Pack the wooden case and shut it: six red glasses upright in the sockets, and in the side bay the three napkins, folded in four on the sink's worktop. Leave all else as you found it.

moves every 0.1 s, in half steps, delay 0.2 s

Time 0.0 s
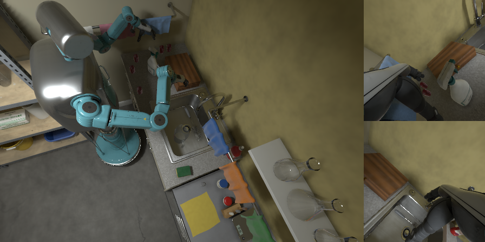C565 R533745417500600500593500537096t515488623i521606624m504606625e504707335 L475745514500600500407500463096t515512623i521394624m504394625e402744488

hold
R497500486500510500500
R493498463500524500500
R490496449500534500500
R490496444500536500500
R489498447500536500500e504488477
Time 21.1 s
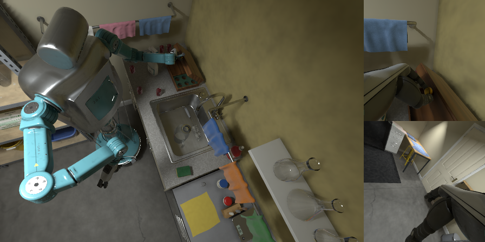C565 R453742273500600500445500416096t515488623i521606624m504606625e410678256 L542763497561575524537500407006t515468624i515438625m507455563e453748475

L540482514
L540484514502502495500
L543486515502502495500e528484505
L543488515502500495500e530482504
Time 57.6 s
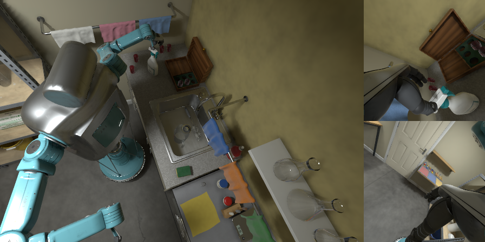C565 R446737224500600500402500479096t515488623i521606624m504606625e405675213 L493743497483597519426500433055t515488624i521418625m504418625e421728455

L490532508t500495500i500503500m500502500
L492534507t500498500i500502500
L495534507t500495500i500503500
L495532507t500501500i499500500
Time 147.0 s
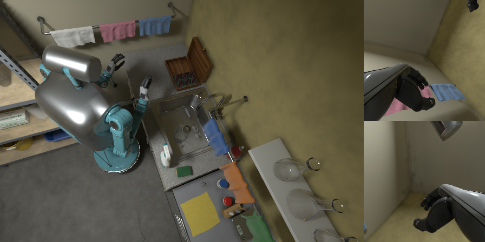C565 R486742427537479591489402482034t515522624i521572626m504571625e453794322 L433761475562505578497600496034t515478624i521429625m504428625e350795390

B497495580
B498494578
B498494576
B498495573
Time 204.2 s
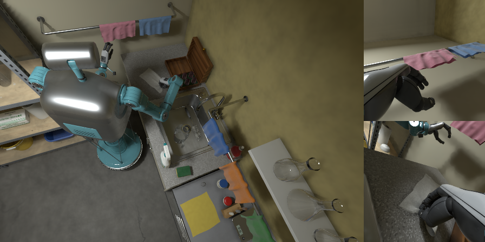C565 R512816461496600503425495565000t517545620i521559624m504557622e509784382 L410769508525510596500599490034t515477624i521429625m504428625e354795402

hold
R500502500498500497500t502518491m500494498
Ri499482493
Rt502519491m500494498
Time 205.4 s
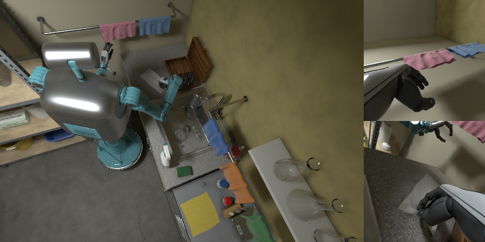C565 R512816461499600501425498566000t517546620i526553623m504554623e509783383 L410769508525510596500599490034t515477624i521429625m504428625e354795402

R500500500499500498500t502521490
R499496498498500497500m500492496
R499490498
R498484501t502521489i493485493m500491496
R497476504m501491496
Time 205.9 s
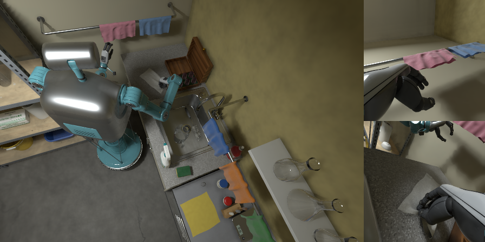C565 R512816461500600500425500566000t517547621i526553624m504555624e509783383 L410770508525510596500599490034t515477624i521429625m504428625e354795402

R494472506i495483492
R490470508i501481491m502489495
R490470510
R490474510
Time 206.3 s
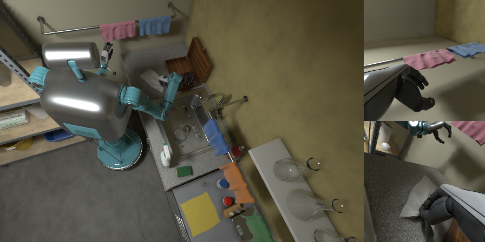C565 R511811462500600500425500566000t513549620i520554624m504557626e510782384 L410769508525510596500599490034t515477624i521429625m504428625e354795402

R489480509
R492490507
R497496504i500483492
hold
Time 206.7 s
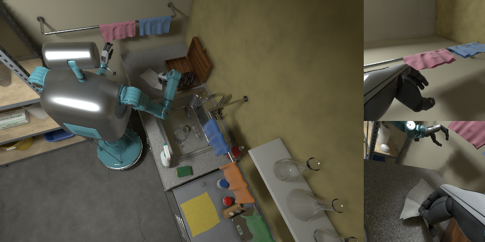C565 R508806464500600500425500566000t513549620i520553624m504557626e511782386 L410769508525510596500599490034t515477624i521429625m504428625e354795402

hold
Rt505519490
hold
R497498502497500499500
R490488508496500497500
R484480516495500496500m501487494
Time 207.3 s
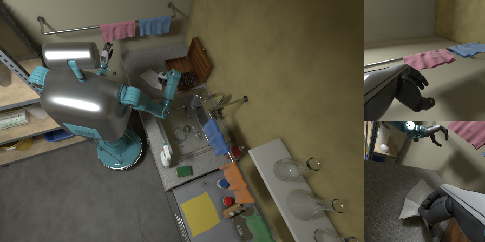C565 R508805464500600500425500566000t513549620i521552624m504557626e511782387 L410769508525510596500599490034t515477624i521429625m504428625e354795402

R478474519494500494500
R474470523493500492500
R471472525492500490500e508482539
R467476527492500490500e511478540
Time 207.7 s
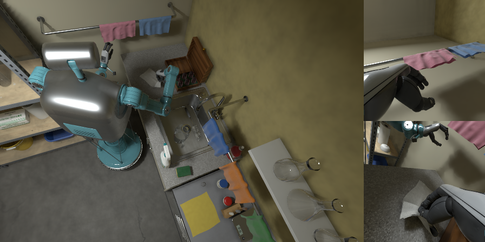C565 R505801467504600496425505566000t513549620i521552624m504557626e511780391 L410770508525510596500599490034t515477624i521429625m504428625e354795402

R467478527491500491500e507478542
R466482530490500490500e506476544
R465488531489500488500e503474546
R465494531489500488500e495476549
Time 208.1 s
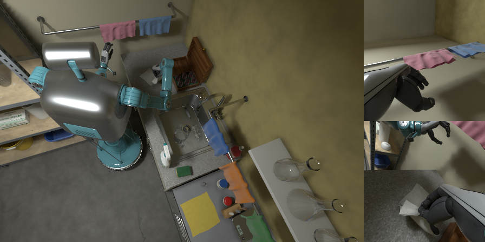C565 R498796473511599490425515565000t514549620i521552624m504557626e513776400 L410770508525510596500599490034t515477624i521429625m504428625e354795402

R463498532488500486500e491474551
R463502532487500484500e488474552
R466506530489500483500
R467510527487498484500
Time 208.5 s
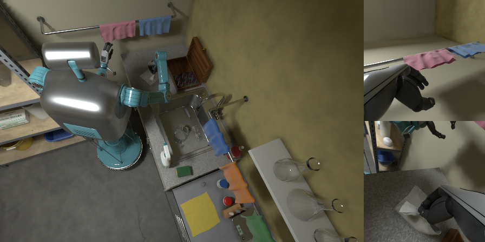C565 R491795479521596481428529563000t514549620i521552624m504557626e512771411 L410769508525510596500599490034t515477624i521429625m504428625e354795402

R467512527487500484500
R469514526488500486500
R472516524490500485500
R477516520490500487500
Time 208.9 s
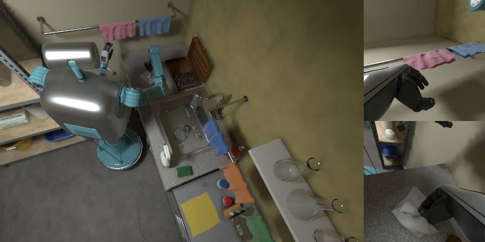C565 R484797485532590471432543559000t514549620i521552624m504557626e507767421 L410769508525510596500599490034t515477624i521429625m504428625e354795402

R483514514492500490500
R489510509495500496500
hold
R498500501
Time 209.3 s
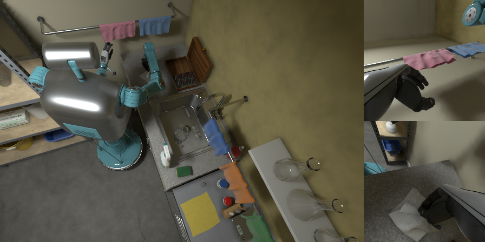C565 R480800488539585465436553556000t514550620i521552624m504557626e500764428 L410770508525510596500599490034t515477624i521429625m504428625e354795402

hold
hold
hold
R494508506497502495500
R487516514493506492500
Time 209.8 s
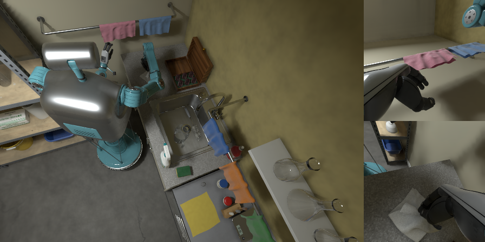C565 R480800488539585465436553556000t514550620i521552624m504557626e499764429 L410770508525510596500599490034t515477624i521429625m504428625e354795402

R481520520491510489500
R478524519491510489500
R478528522490512490500e462478530
R479530521490512490500e463470532
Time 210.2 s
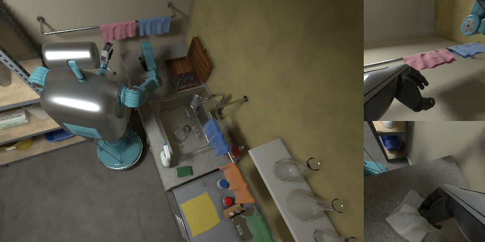C565 R477803491543581459442559556000t514550620i521552624m504557626e495762433 L410770508525510596500599490034t515477624i521429625m504428625e354795402

R483526519492512490500
R485524515493510492500
R488520511494508494500
R493514508
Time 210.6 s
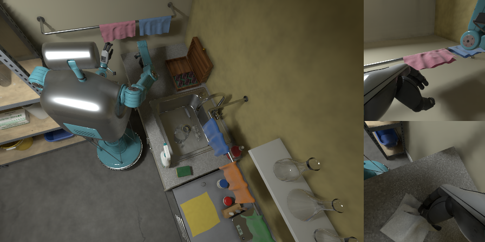C565 R473809495544574449451567556000t514550620i521552624m504557626e486757439 L410770508525510596500599490034t515477624i521429625m504428625e354795402

R496508505499502498500
hold
hold
hold
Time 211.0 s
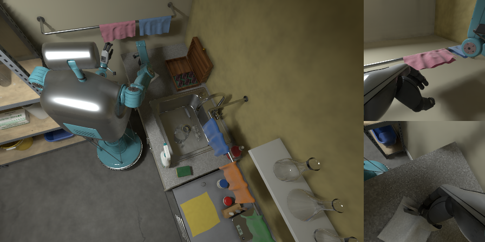C565 R472811496544572446455570556000t514550620i521552624m504557626e480754442 L410770508525510596500599490034t515477624i521429625m504428625e354795402

R500502500503500501500
R500504500504502503500t504514493i499487494m500490494
R498504501505502504500t503497500i500500498m500499497
R495502503505500504500t502482504i500511501m500507499
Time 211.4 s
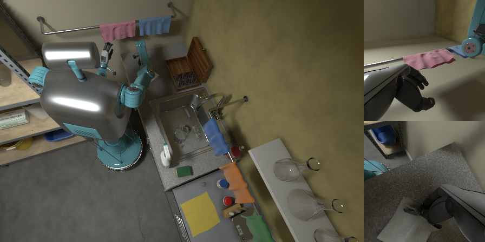C565 R472812496544572447455569556000t514550620i521552624m504557626e481754442 L410770508525510596500599490034t515477624i521429625m504428625e354795402

R491502505505498504500t502477504i500514501m500509499
R492500507506496506500t502475505m500510500
R490498508507496508500t500489502i500506501m500505500
R490498508508498507500m500501500
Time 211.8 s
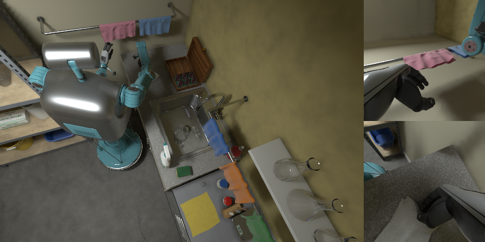C565 R470812497542576450452565559015t515533623i521563625m504564625e482756441 L410770508525510596500599490034t515477624i521429625m504428625e354795402

R489498509508498507500t500501500
R488494511509498509500
R484490513512496509500t500501500
R484486513513494511500
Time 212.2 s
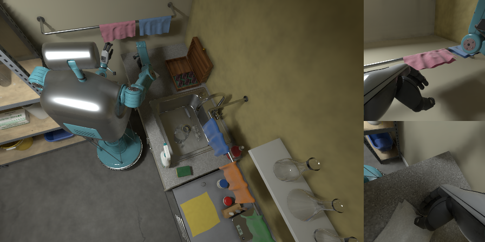C565 R468812499538581455448559561025t515526625i521566625m504567625e483757440 L410770508525510596500599490034t515477624i521429625m504428625e354795402

R487480510514494513500
R492474507515496515500
R498468501515496515500
R503466496515496515500
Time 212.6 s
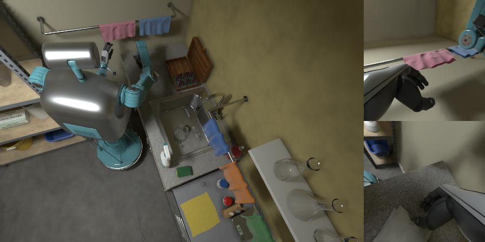C565 R465808502533588465441548565024t515527625i521566625m504566625e485759438 L410770508525510596500599490034t515477624i521429625m504428625e354795402

R503476496510498510500
hold
hold
hold
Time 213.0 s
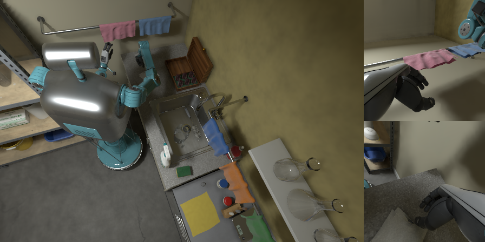C565 R465803502526593474436537567024t515527625i521566625m504566625e491762434 L410769508525510596500599490034t515477624i521429625m504428625e354795402

R511492491504498503500t500499500i500501500m500502501
R525484479508496507500t500497500i500503500
R540478469512496514500t500495500i500505500m500505500
R548474459517494518500t500498500i500502500m500502500
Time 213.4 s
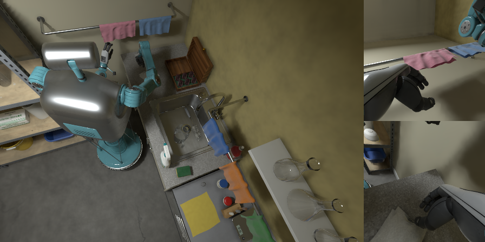C565 R466802501525594475435535567025t515527625i521567625m504567625e492762433 L410770508525510596500599490034t515477624i521429625m504428625e354795402

R556482453520494523500t500495500i500505500m500506500
R559492449521494525500t500499500i500501500m500501500
R557504450520494523500t500494500i500506500m500506500
R553512455519494522500t500499500i500501500m500501500
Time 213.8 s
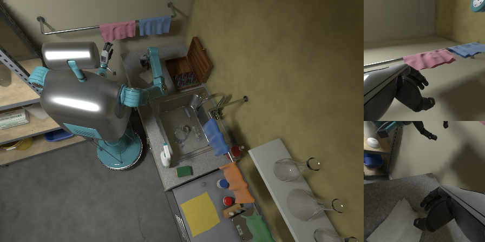C565 R476798492511599489428516568034t515522625i521572626m504572626e505768421 L410770508525510596500599490034t515477624i521429625m504428625e354795402

R544522464517496518500t500495500i500505500m500505500
R535530472512498514500
R523534480508498510500
R512528489
